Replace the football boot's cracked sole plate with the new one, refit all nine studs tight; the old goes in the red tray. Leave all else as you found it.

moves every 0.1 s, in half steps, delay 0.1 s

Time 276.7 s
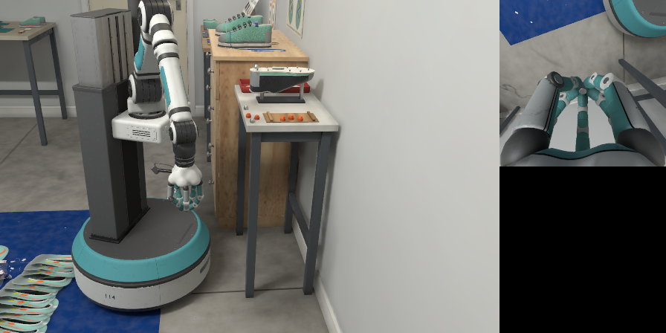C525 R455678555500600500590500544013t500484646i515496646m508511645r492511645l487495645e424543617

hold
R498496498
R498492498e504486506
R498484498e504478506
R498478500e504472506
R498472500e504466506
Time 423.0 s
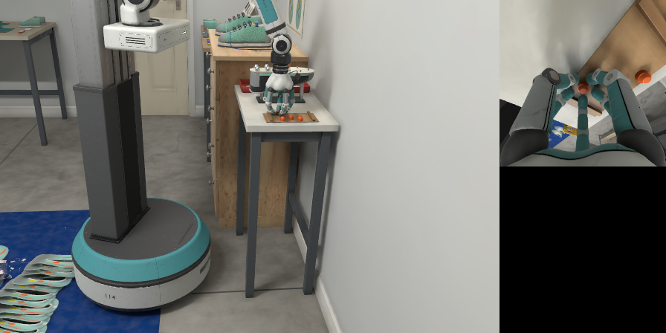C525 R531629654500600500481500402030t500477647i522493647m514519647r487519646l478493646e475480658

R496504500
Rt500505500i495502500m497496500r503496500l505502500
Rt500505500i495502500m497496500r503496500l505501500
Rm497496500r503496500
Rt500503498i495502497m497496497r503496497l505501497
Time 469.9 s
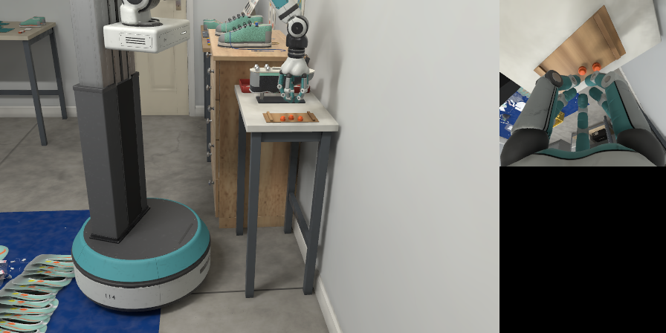C525 R543612642500600500509500400023t500480646i519494647m511516647r489516646l482494647e472475653

hold
R496514500
R496532500
R496552500
R498564500
R498558500
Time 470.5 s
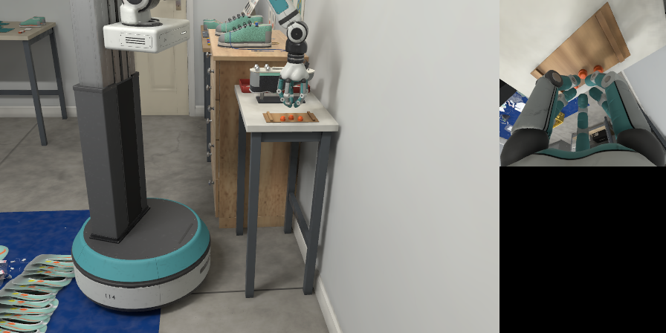C525 R543618643500600500509500400023t500480646i519494647m511516647r489516646l482494647e474479652

R498544500
R496530500
R496520498
R498510498
hold
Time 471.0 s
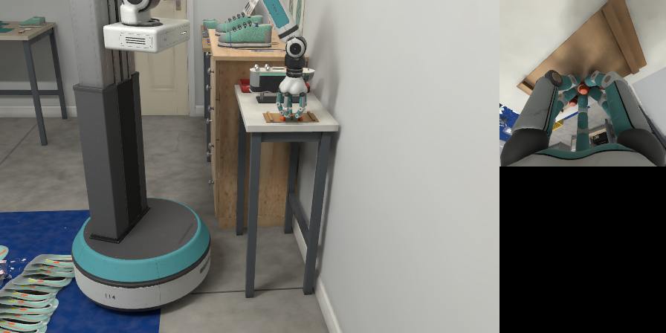C525 R543629643500600500509500400023t500480646i519494647m511516646r489516646l482494647e479486652

Rt500501500i499500500m499499500r501499500l501500500
Rt500505500i496501500m497496500r502496500l505501500
hold
Rt500501500i499501500m500499500r501499500l501500500
Rt500503497i494502496m497495496r504495496l506502496
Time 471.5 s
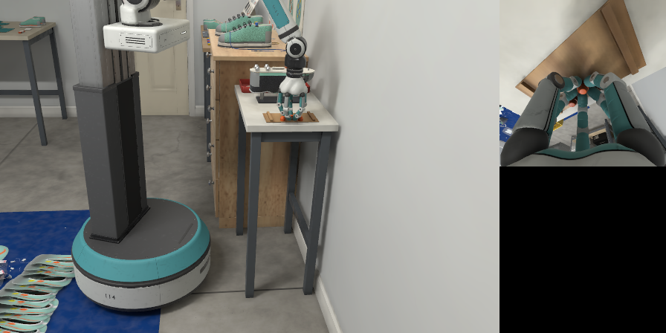C525 R543629643500600500509500400017t500484647i517494647m510514647r490514647l484495647e479486652

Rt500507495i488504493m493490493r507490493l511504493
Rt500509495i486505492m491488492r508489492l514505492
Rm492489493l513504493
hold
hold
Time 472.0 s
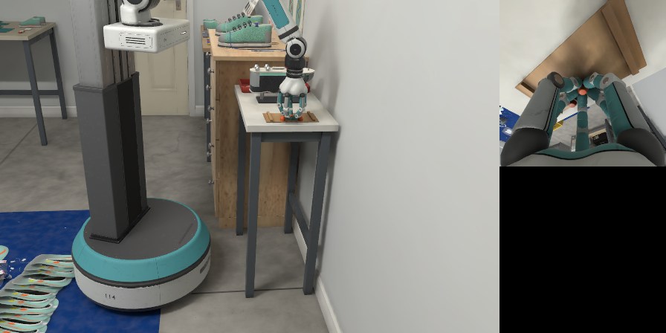C525 R543630643500600500509500400014t500485645i515495646m509512645r491512645l486496645e479487652

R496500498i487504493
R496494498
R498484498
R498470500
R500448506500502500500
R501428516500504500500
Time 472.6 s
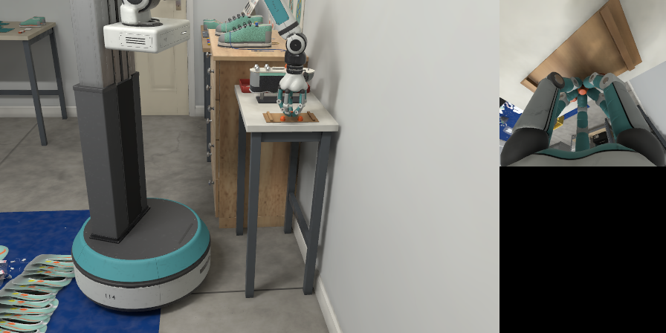C525 R543625643500600500508500400009t500487644i512496644m507510644r492510644l488496644e477484652

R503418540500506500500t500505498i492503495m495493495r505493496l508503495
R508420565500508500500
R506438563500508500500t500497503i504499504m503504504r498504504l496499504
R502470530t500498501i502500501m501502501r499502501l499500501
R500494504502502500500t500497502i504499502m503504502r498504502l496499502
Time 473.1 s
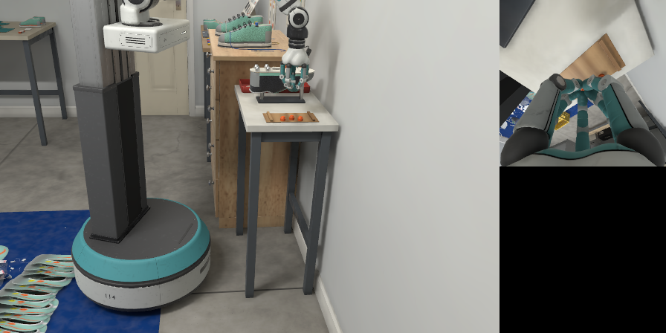C525 R545605656501600499502499400010t500486646i512496645m507510645r493510645l488496646e469471660

Ri502500501m501502501r499502501
Rt500500501i501500501r499501501l498500501
Rt500498500i502499501m501502501r499502501l498499501
R497504490500498500500t500495500i505498500m503504500r497504500l495498500
R496510478500496500500
R493520459500492500500l496499500
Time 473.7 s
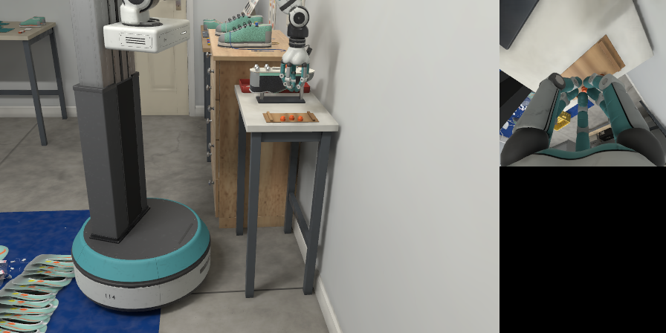C525 R545606655500600500502500400017t500483646i515495646m509513646r491513646l485495646e469472659

R490528441500488500500
R490528443500488500500r499501501
R493520459500492500500
R496510478
hold
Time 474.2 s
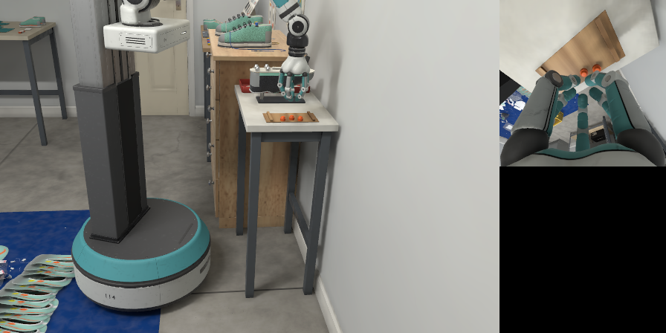C525 R543612643500600500511500401023t500480647i519494646m511516646r488516647l481494646e472475653

R498502498
hold
hold
hold
R496512500
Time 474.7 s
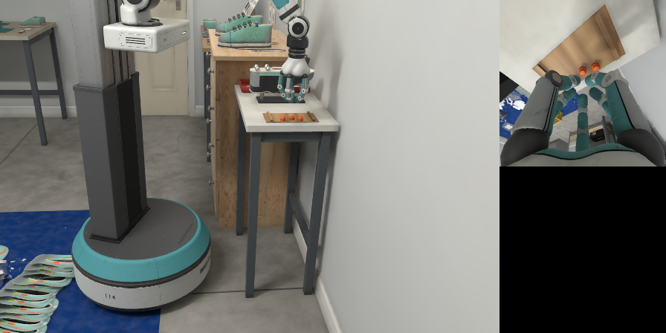C525 R543612642500600500511500401024t500480647i519494646m511516646r488516647l481494646e472476652

R496530500
R496552500
R496564498
R496558498
R498544498
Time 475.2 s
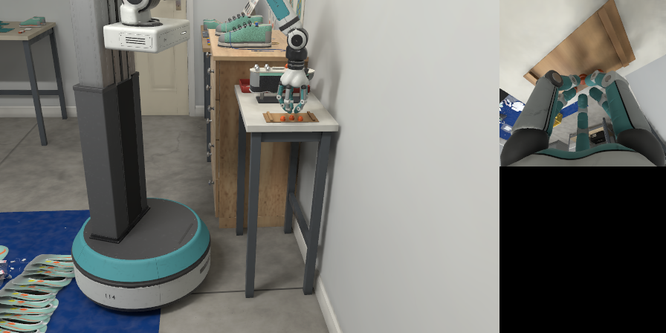C525 R543624642500600500511500401024t500480647i519494646m511516646r488516647l481494646e476482652

R498530500
R496520500
R496510498
hold
Rt500502500i499501500m500499500r501499500l501500500
R498504500t500505500i496502500m498497500r503496500l504501500
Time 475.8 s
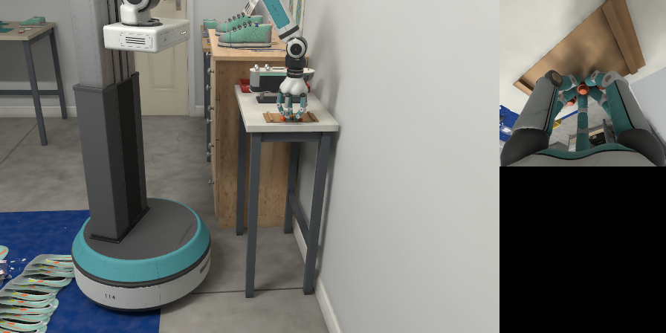C525 R543629642500600500511500401023t500480646i519494646m511516646r488516647l481494646e479487651

hold
Ri496501500m497497500l504502500
Rt500502498i497501498m498498498r502497498l503501498
Rt500506496i492503495m495493495r506492495l508503495
Rt500510494i487504491m492489492r509488491l512504492
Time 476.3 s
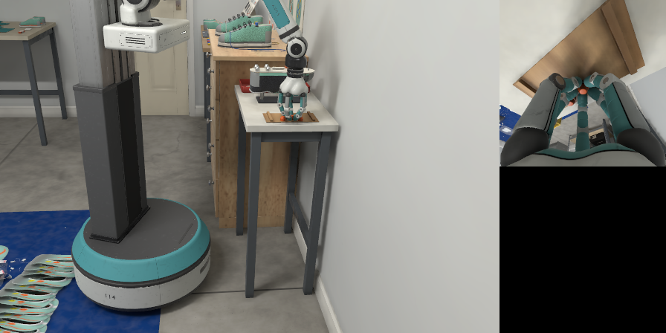C525 R543629642500600500511500401017t500484647i516495647m510514647r490513647l485495647e479487651

Ri486504492l512504493
Ri487504493r509489492
Ri488505493
Rl511503494
hold
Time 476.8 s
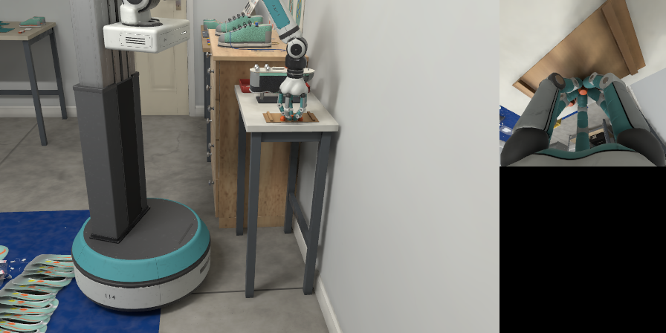C525 R543630642500600500511500401014t500486645i515495645m509513645r491512646l486496645e479487651

hold
R496498498
R496494498
R498488498
R498480500
R498466500i488506493l511502494
R498450504
